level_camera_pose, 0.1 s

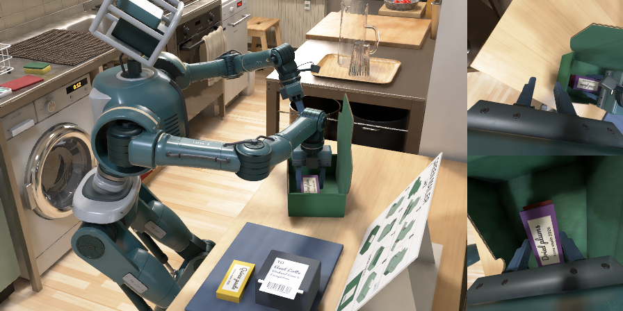R 206 845 1381, 0 100 0, 100 0 -6, 54. L 208 721 1590, 33 92 -19, -7 -18 -98, 36. Base. Camera 1682, -1 47 88, 100 2 0
R552711595500600500600500494054 L552680648533592481493482402036 B500500500

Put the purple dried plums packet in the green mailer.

R552713595500600500600500493046 L552681647533592481493482402036
